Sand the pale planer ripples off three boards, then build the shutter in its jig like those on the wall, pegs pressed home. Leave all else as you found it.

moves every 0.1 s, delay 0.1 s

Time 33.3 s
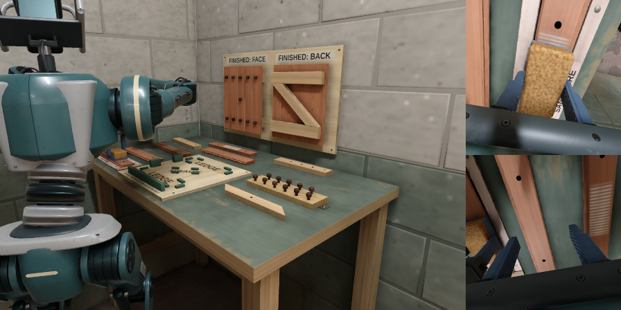C515 R401564596500600500576500565072e455518546 L378583568500600500424501435050e320506524

L485508516
L484508517
L494508504
L506508491
L514508482
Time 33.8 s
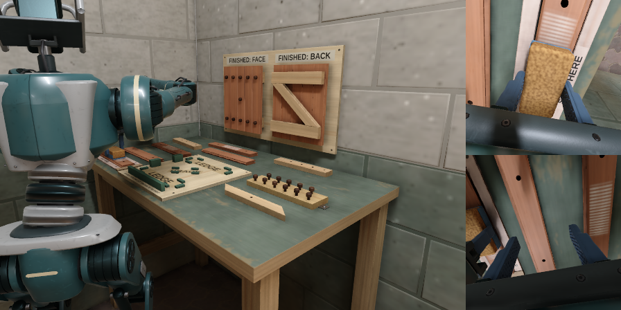C515 R401565596500600500576500565072e455518546 L375583572500600501424501435051e319507524

L515508480
L505508493
L493508507
L485508516
L483508518
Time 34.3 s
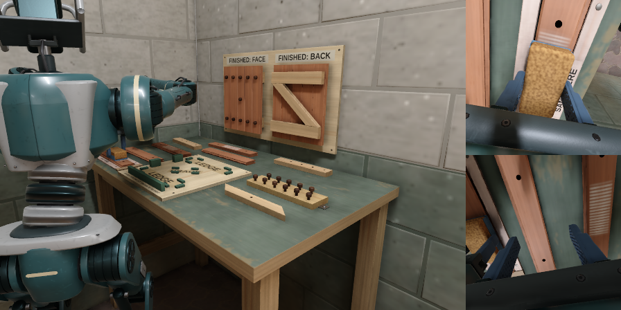C515 R401564596499600500576500565072e455518546 L376583571501600500424501435051e319508524

L494508504
L506508490
L514508481
L516508481
L505508493
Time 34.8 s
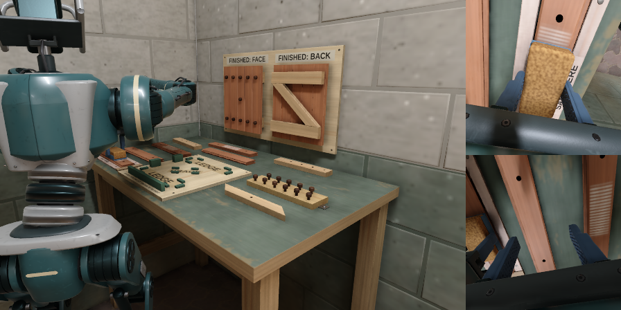C515 R401564596500600500576500565072e455518546 L377583569501600500424501435050e319507524

L493508507
L485508516
L484508517
L494508505e501502501
L506508491e504497500
